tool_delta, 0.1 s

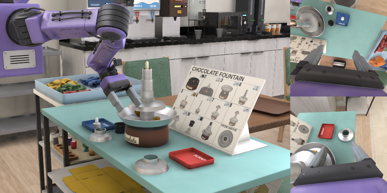R -58 355 1382, 54 69 -48, -67 1 -74, 79. L -93 75 1747, 0 100 0, -53 0 85, 94. Base. Camera 537, 0 23 97, 100 0 0

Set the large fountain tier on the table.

R491456437525503477500 L500500500500500500500
